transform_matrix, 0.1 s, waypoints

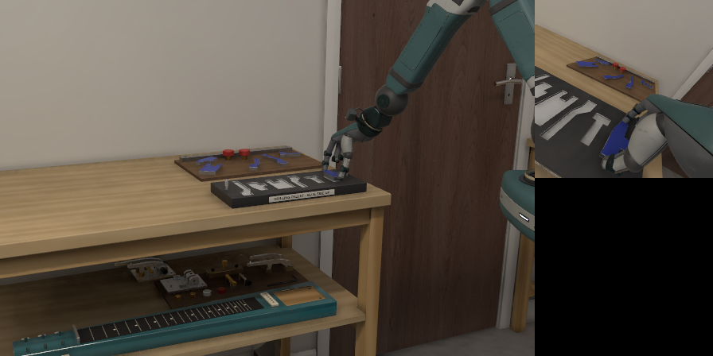R 473 -323 41, 31 14 -94, 41 -91 0, 44, tips 15 6 124, 15 86 125, 6 45 63. Base. Camera 608 1278 454, 2 -97 -26, -100 -2 1
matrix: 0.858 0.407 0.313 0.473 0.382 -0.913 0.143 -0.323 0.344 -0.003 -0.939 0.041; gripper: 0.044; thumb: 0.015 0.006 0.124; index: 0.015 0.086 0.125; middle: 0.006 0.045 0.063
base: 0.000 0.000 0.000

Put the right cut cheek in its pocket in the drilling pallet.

matrix: 0.857 0.416 0.305 0.475 0.391 -0.909 0.142 -0.323 0.336 -0.002 -0.942 0.039; gripper: 0.029; thumb: 0.015 0.010 0.124; index: 0.015 0.082 0.125
